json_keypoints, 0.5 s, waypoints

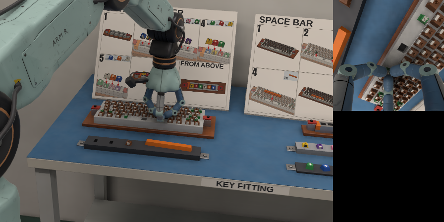R 619 -170 838, -1 0 -100, 100 -1 -1, 8, tips 0 -12 132, 10 5 132, -11 6 132. Base. Camera -449 -301 1387, 89 10 -44, 13 -99 4
{"arm": {"points": [619.4, -169.9, 958.3, 604.8, -169.6, 838.4, 632.7, -170.0, 838.2], "thumb": [0.0, -12.1, 131.8], "index": [10.5, 5.4, 132.5], "middle": [-10.5, 5.8, 132.4]}, "base": [0.0, 0.0, 0.000]}

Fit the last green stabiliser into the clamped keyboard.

{"arm": {"points": [620.3, -169.7, 964.6, 605.6, -169.4, 844.7, 633.7, -169.8, 844.5], "thumb": [0.0, -10.9, 132.8], "index": [9.4, 5.3, 132.5], "middle": [-9.3, 5.2, 132.4]}}
